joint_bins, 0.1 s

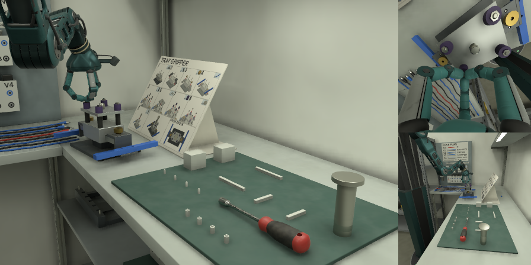R joints -78 26 84 -17 -74 -154, 218 482 151, 0 0 -100, -63 -78 0, 5, tips 0 -12 137, 8 5 137, -10 6 137. Torso joints 844. Base. Camera 197 -730 361, 29 92 -26, 95 -30 0

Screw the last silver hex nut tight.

125 136 115 109 110 168 0 128 128 128 128 128 128 128 128 128 128 128 128 128
